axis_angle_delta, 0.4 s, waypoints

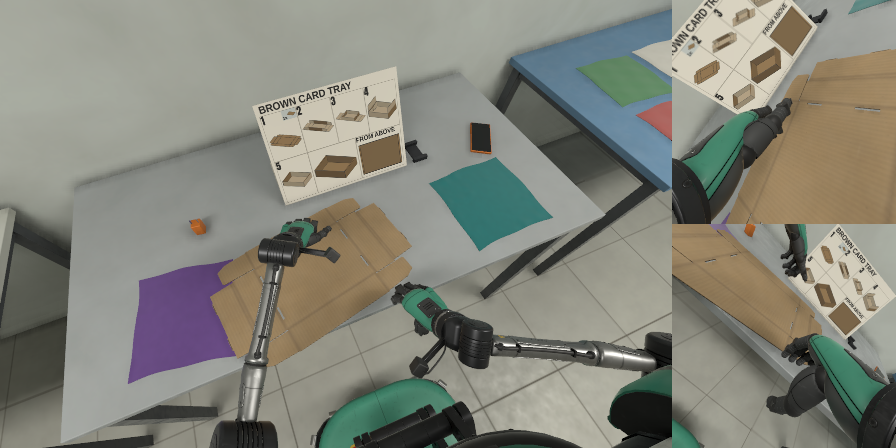R 336 -91 843, 9 0 -100, 98 20 9, 67, tips 15 8 124, 21 90 125, 4 90 125, -12 91 122, -28 95 107. L 577 81 865, -1 0 -100, -88 47 1, 0, tips 64 -96 80, 23 -80 105, 5 -84 111, -13 -78 106, -31 -68 91. Base. Camera 201 111 1601, 49 -15 -86, -34 -94 -4

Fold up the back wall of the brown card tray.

right position: -0.2 1.7 0.2; rotation: -0.04 0.09 1.00 14.6; gripper: 3.8; thumb: 0.1 2.6 -0.4; index: 0.0 -1.4 -0.1; middle: 0.0 -1.0 -0.1; ring: 0.0 -1.0 0.0; little: 0.0 -1.2 0.2
left position: 2.5 0.0 -0.6; rotation: 0.00 -0.04 1.00 6.6; thumb: 0.0 0.0 -0.1; index: 0.0 0.0 0.0; middle: 0.0 0.0 0.0; ring: 0.0 0.0 0.0; little: 0.0 0.0 0.0
base: 0.0 0.0 0.0
